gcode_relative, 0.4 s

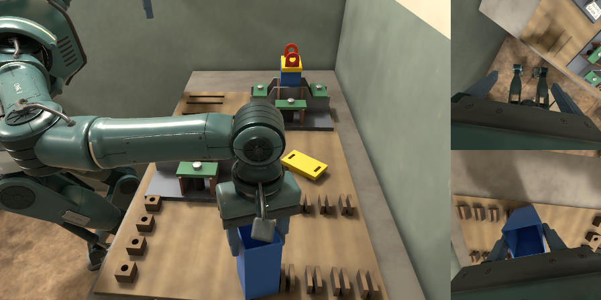R 370 -687 127, 0 0 -100, -99 16 0, 65. L 375 76 326, 0 0 -100, -11 -99 0, 110. Base. Camera 227 -968 549, 27 75 -60, 93 -37 -5

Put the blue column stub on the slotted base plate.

T1 G91 G1 X0.6 Y0.3 Z3.7 A0.0 B0.0 C0.0 S49.8
